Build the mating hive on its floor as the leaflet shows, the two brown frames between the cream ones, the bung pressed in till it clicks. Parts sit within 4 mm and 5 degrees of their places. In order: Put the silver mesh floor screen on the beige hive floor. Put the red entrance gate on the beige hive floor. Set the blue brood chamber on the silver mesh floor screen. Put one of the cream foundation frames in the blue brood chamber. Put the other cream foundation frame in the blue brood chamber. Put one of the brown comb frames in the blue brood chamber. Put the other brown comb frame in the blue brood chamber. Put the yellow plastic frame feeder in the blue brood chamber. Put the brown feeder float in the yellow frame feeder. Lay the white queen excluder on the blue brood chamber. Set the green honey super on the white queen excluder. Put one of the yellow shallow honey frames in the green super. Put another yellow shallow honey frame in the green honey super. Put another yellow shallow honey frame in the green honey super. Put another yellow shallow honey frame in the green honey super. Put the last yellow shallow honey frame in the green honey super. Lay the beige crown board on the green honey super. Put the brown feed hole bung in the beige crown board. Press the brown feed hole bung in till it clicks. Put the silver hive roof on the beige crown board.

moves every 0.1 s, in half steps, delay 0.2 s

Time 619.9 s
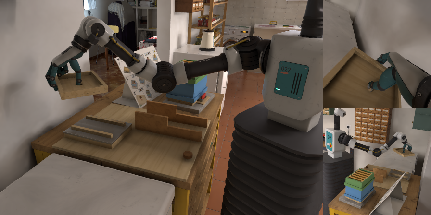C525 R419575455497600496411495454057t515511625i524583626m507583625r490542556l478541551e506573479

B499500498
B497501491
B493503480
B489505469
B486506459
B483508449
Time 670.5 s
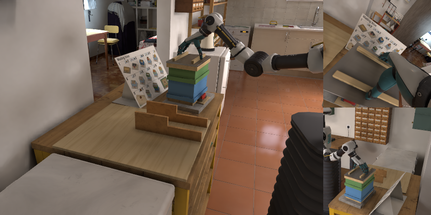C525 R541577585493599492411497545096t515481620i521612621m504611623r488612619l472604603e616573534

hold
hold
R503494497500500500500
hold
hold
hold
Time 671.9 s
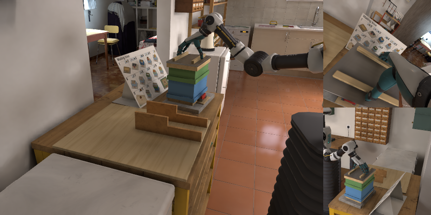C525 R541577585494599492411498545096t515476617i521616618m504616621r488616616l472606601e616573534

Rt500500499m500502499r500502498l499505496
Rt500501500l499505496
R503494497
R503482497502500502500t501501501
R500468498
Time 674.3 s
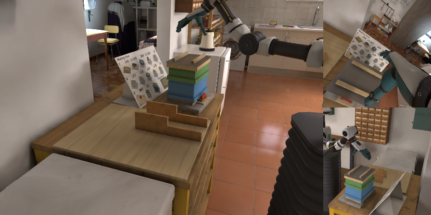C525 R541547585493599493411497545096t515471613i521623613m504623614r488624610l472618591e605548529

done
